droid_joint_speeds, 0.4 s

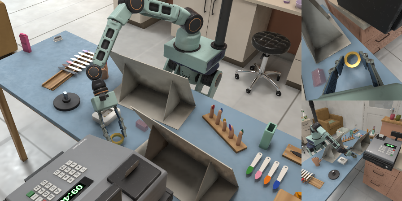R joints 26 61 28 78 32 41 74, 687 88 47, 26 66 -71, 93 -37 1, 57. Torso joints 330. Base. Camera 1306 742 998, -61 -46 -65, -62 78 2

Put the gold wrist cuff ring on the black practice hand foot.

[0.25, -0.19, -0.04, 0.02, -0.01, 0.31, -0.05, 0.68, 0.000, 0.000, 0.000, 0.000]
